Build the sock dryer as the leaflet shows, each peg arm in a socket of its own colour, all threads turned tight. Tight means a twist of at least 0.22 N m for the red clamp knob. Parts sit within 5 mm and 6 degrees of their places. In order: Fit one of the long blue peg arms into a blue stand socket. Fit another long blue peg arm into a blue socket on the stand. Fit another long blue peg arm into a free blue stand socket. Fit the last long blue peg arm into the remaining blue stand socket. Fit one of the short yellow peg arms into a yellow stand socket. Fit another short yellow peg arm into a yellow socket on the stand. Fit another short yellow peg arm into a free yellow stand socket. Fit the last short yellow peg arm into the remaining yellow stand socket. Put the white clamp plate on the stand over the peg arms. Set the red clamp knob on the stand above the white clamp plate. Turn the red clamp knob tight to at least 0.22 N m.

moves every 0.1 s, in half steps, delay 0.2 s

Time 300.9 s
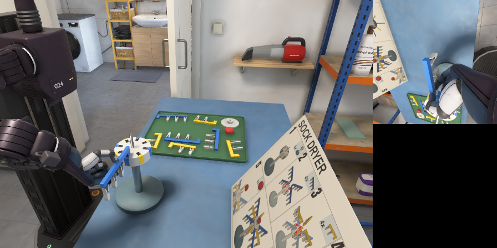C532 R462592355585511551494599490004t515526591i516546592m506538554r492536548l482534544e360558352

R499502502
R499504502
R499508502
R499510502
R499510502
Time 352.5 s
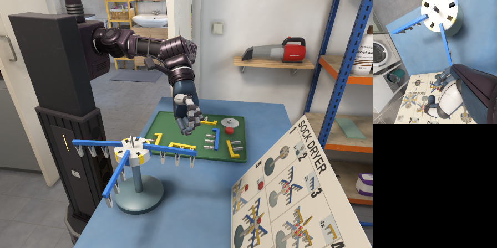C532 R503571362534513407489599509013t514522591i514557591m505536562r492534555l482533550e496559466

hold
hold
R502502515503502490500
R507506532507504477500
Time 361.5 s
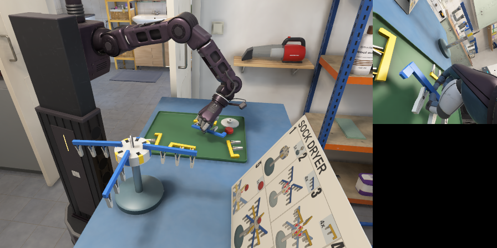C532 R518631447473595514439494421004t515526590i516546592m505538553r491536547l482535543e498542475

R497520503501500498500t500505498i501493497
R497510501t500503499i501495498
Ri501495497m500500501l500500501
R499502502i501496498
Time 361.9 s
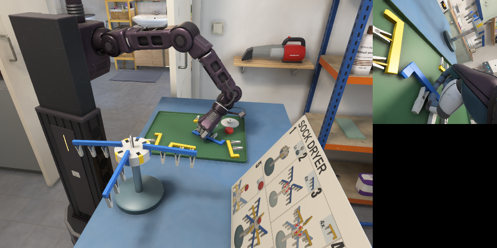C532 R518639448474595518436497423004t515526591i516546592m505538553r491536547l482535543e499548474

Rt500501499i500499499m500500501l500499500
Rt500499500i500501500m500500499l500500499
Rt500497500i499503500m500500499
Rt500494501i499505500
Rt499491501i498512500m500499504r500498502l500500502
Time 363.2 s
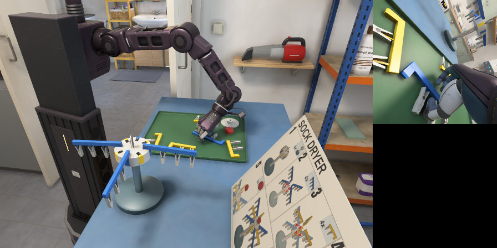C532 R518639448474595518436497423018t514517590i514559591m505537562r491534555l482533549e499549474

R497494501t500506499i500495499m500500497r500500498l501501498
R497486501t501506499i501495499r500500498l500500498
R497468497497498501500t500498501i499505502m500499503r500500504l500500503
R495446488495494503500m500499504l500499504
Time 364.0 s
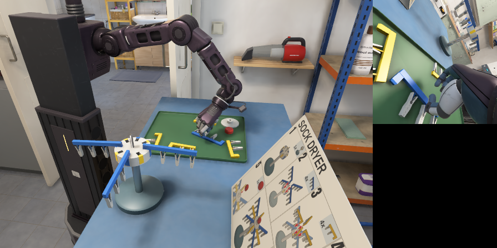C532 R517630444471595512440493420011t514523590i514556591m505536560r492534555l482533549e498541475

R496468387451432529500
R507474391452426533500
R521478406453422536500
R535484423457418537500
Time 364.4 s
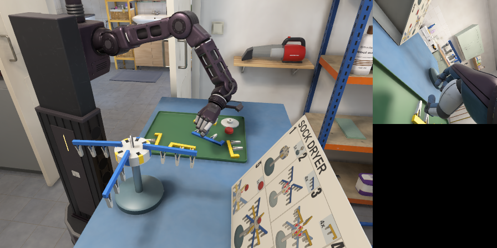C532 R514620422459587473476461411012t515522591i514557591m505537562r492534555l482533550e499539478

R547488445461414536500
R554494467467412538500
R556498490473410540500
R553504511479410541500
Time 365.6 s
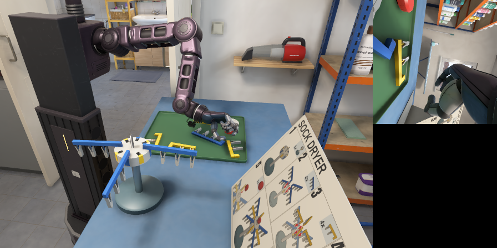C532 R535620421540550424592476532012t515522591i514557591m505537562r492534555l482533550e502546482

R436530583515444532500e477472461
R452522558512460523500e486490477
R471514533507478513500e495498490
R486508517
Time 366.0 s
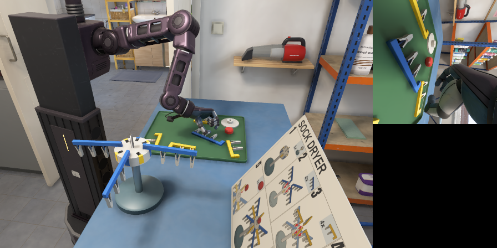C532 R524626441554568451571494571012t515522591i514557591m505537562r492534555l482533550e498539476

R496504507501498503500
R499500504
hold
R499500502
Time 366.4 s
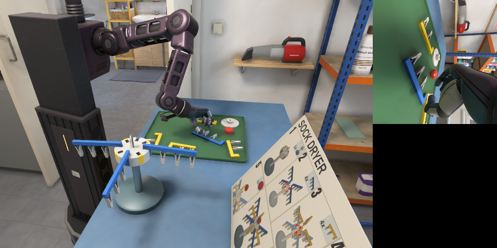C532 R520628445555573458564496577012t515522591i514557591m505537562r492534555l482533550e498539475

R501510503500498500500
R503524505e497516484
R504538508500498500500e495528475
R504546508500498500500e497538476
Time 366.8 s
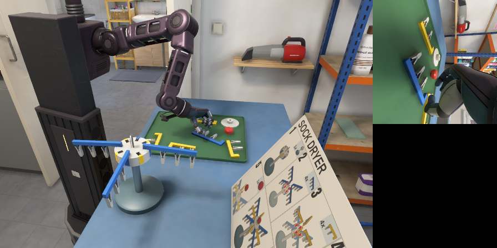C532 R521629445554573459563496577012t515522591i514557591m505537562r492534555l482533550e498540475

R501542504500498500500e500536485
R501530504
R499516504
hold
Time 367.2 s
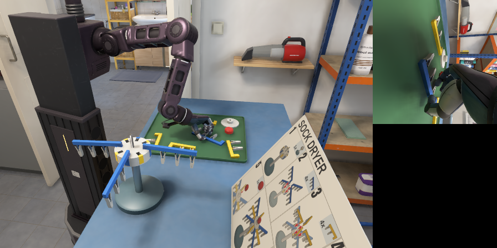C532 R521638446555573460562496578012t515522591i514557591m505537562r492534555l482533550e497546471

hold
R499504502t502504501i500496501
hold
hold
R499504502i501495500
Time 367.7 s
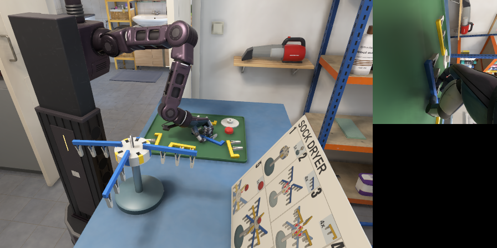C532 R521639446555573460562496578012t513523590i514557591m505537562r492534555l482533550e497547471

Ri501494500
hold
R497502501t501497500i501495500
Ri501495500
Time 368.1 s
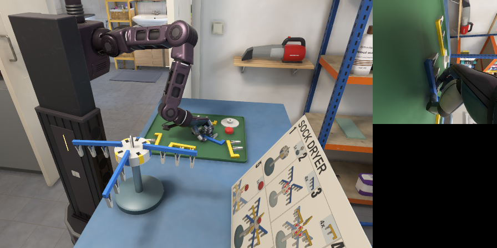C532 R522639446556573460562496578006t513526590i515553592m505537562r492534555l482533550e497547471

Ri501495500
R497504501i501495500
Ri500495500
R498504499i500495499
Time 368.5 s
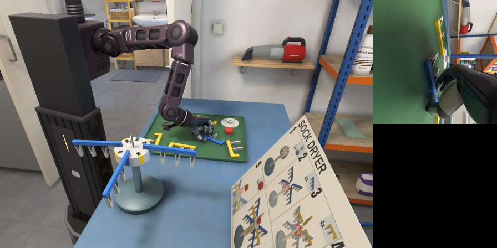C532 R522639447556573460562496578007t514524590i515549592m505537562r492534555l482533550e497547471

Ri500495499
R498502499t501503500i501497499
Rt501506498i501495497m500500498r500500498l500500499
Rt501509497i501493496m500500497l500500498
R497504501r500500497l501500498
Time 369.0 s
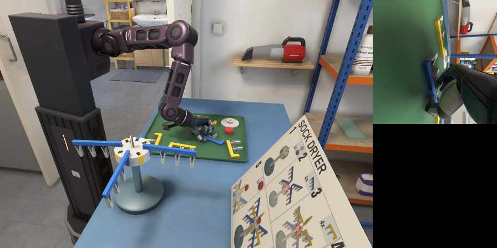C532 R522639446555573460562496578005t514524590i516546592m505537562r492534555l482533550e497547471

Rt501508497i502491496m500500497l501500498
Rm500500497r500500498l501501498
Rr500500498l500500498
hold
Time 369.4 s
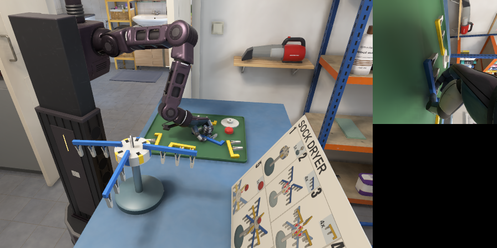C532 R522639446555573460562496578003t514526590i516547592m506537559r492534553l483533548e497547471

Rm500500497r500500498l500500498
R495504503e502504501
R495492503t501508496r500500498l500501498e502492501
R497472503m500500498r500501498e500474500
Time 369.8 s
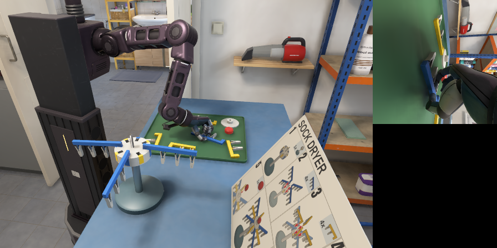C532 R522638446556573460562495578003t515526590i519546591m506537556r492534551l482533546e497547471

R497452501e498454499
R497448501t502505498i498494496m500501498l500501499e498452499
R499454502t502504498i497495496m500501499r500501499e500458500
R499462502t502503499i497496497m500501500e502464501
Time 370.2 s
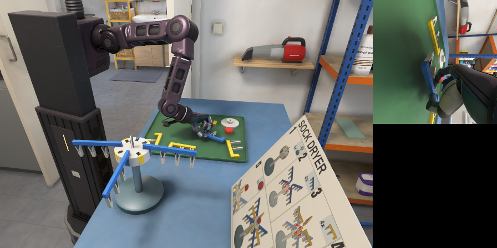C532 R522633446555573460562496578003t514526590i519546592m506537553r492534548l482534544e497541471

R499474502m500500501e503476499
Ri501496498m500500502r500501501l500500501
Ri501496498
hold
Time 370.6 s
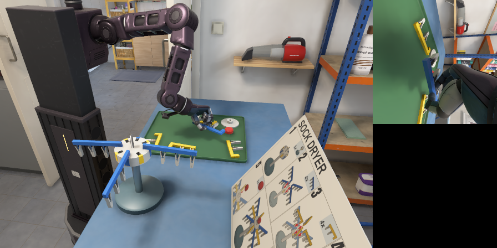C532 R522626446555573460562496578004t516526591i515546592m506538553r492535548l482535543e497534471

hold
hold
R504490493495502496500
R510480480485504493500
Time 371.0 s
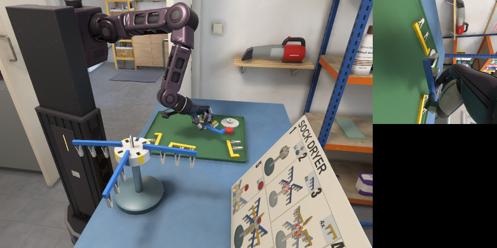C532 R522625446555573460562496578004t516526591i516546592m506538554r492536549l482535544e497534470

R523464461473506487500
R533450443460510481500
R538438426448514477500
R537430417442516478500t499504498
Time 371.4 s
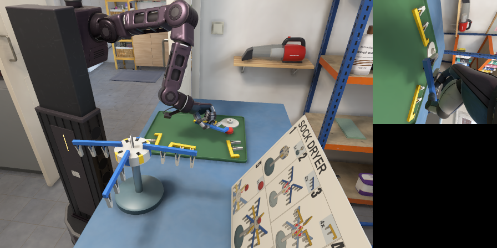C532 R525620440558564450564502576004t516526591i516546592m506538554r492536549l482535544e497532471

R531424415440520479500i501494497
R525418414437524480500t500506498m500500499r499500499l500500499
R516414415436528484500t500506497i501493496
R509412417439530487500t501507497i501492496
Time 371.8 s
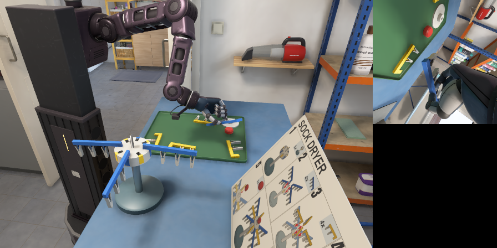C532 R532606423558530424574519564004t515526590i516546592m506538554r492536549l482535544e496528471

R500410420438534489500t501508496i502491495m500500499r500500499
R491408422439538493500i502491495
R479406426440544496500
R469404432444550499500
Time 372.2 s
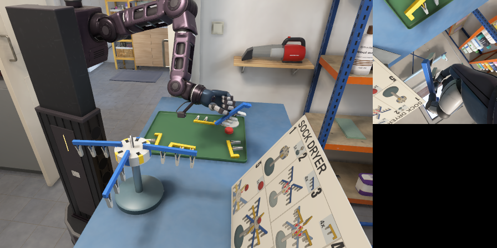C532 R534587405541490409587533536003t515526590i520546592m506538553r491536548l481535543e497525473

R455404437447558502500
R445408443450564505500
R430412449455574509500
R420418456465582512500t503508496i496491494
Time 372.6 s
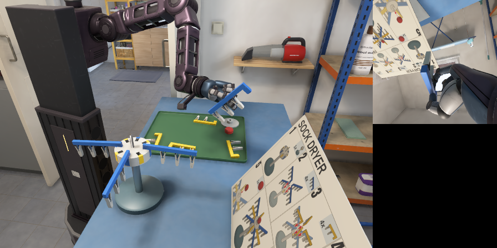C532 R526567391509455411592538489003t514526590i521545592m506538553r491536547l481535543e497523475

R412430468476588516500
R408446479489588515500
R408466492503588516500
R410482501519588514500
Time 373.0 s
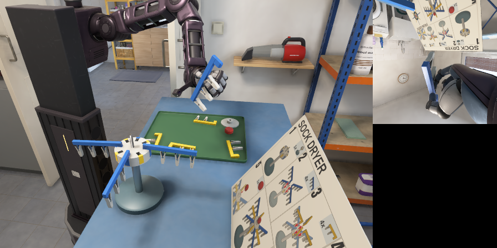C532 R509551382469435430566538436003t515526590i519546592m506538553r491536547l481535543e498523477

R418504514536584511500
R428522521548578507500e478482470
R445540529560566502500
R458554533572556498500
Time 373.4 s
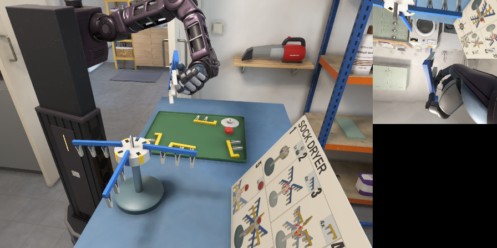C532 R491549383440440447518554418003t515526590i518545592m506538553r491536547l481535543e497521476

R480564538581540490500
R498570541585530483500
R513570540580516479500
R520566536570508478500t503508496i499492494
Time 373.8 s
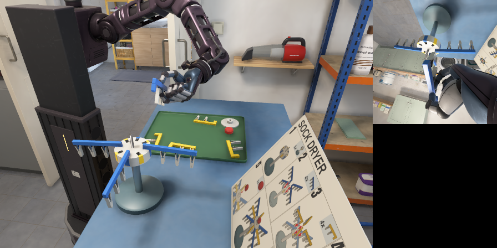C532 R484561389421468448496588452003t515526590i518546592m506538553r491536547l481535543e490517468

R521548527552502481500
R515530519534500486500
R507514511517500493500t502507497i499493496
Rt500504498i499495497
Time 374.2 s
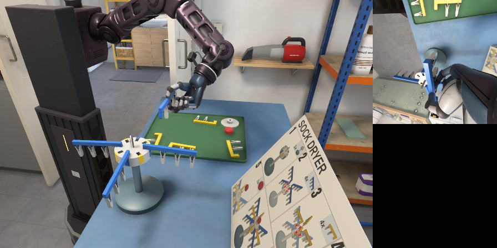C532 R488574395416502445506600494003t516526590i518546592m506538553r491536547l481535543e483516459

R499500504501500498500t499503499i499496498
Rm500500501r500500501l501500501
hold
hold
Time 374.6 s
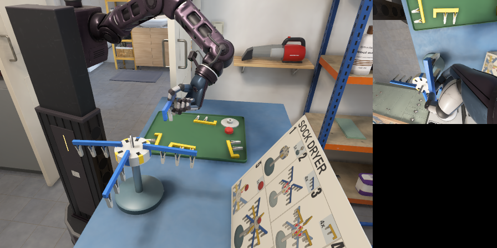C532 R489576395417507445509600499004t516526590i515546592m506538553r491536547l481535543e482517457

hold
hold
R496498505
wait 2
R499498504
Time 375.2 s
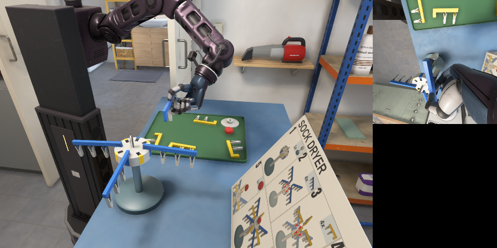C532 R488576395417507445509600499004t516526591i515546592m506538554r491536548l482535544e482516457

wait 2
R484502505504500501500
R468506509507502504500
R442514511513502506500
R424522514518502508500
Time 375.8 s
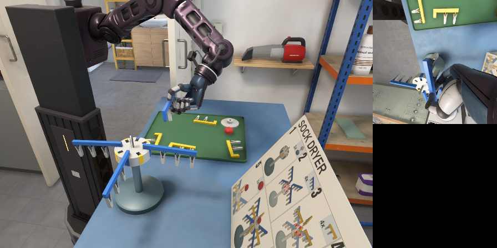C532 R488576396417507445509600499004t516526591i515546592m506538554r491536548l482535544e482516457

R422530513517502505500m500499501e477488486
R433538512513504504500t499505498i501494497
R457542511m500500499r500500499l500500499
R479542508t500506497i502493496
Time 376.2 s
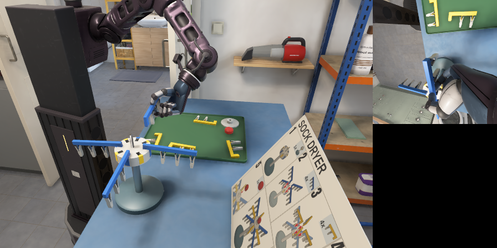C532 R474580397416508447504599510004t516526591i515546592m506538554r491536548l482535544e477512455

R490534505
R497522503t500503498i500496497
R499510504t500503499m500500501l500500501
Rr500500501
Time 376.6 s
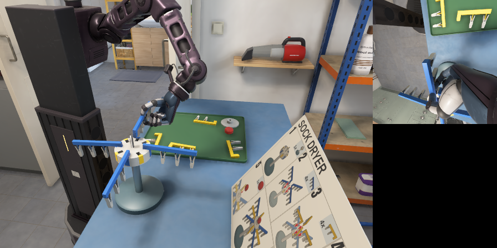C532 R469588398415509449503599513003t515526590i517546592m506538553r491536548l482535543e476515453

Ri501495498
hold
hold
R499496502496498499500
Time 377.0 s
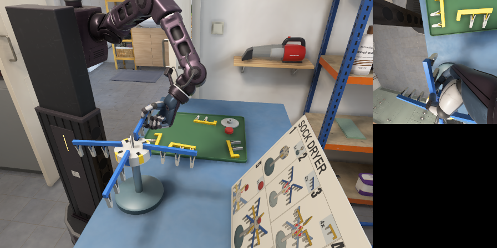C532 R468590398415509449503599513004t515526590i515547592m506538554r492536548l482535544e477516452

R501494503494498498500
R501498504494500498500
R499504504
R499510504
